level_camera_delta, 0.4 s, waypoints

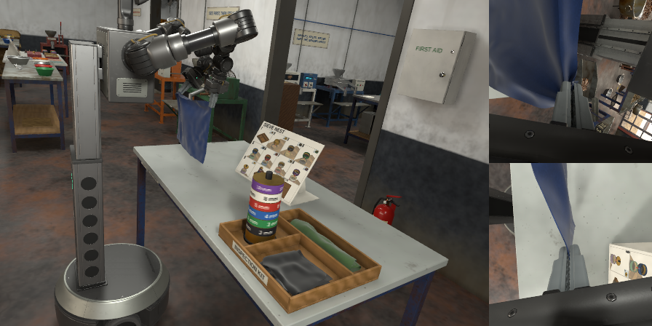R -120 314 1647, -17 97 16, 70 0 72, 2. L -299 298 1833, -50 70 -51, -58 -71 -40, 3. Base. Camera 654, 4 34 94, 99 -12 0

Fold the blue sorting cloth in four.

R496502496498502499503 L496510501493522478497 B500500500
